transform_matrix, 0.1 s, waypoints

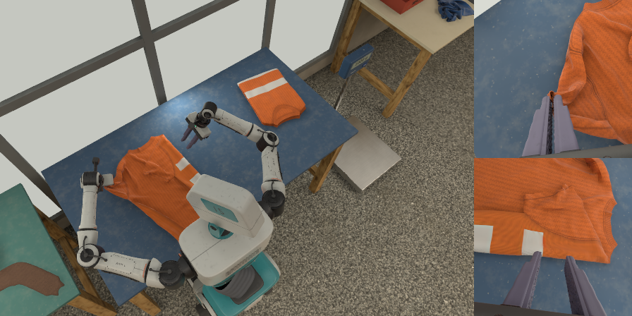R 587 -151 146, 18 44 -88, 98 2 21, 36. L 639 275 115, 37 -11 -92, -43 -90 -6, 4. Base. Camera -298 249 1684, 38 -31 -87, -60 -80 3
right matrix: -0.107 0.977 0.182 0.587 0.896 0.016 0.444 -0.151 0.431 0.210 -0.878 0.146; gripper: 0.036
left matrix: 0.826 -0.429 0.365 0.639 -0.419 -0.901 -0.109 0.275 0.376 -0.064 -0.924 0.115; gripper: 0.004
base: 0.000 0.000 0.000

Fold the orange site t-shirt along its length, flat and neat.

right matrix: -0.107 0.977 0.182 0.588 0.896 0.016 0.444 -0.152 0.431 0.210 -0.878 0.145
left matrix: 0.830 -0.421 0.366 0.638 -0.413 -0.905 -0.105 0.281 0.376 -0.064 -0.924 0.101; gripper: 0.006
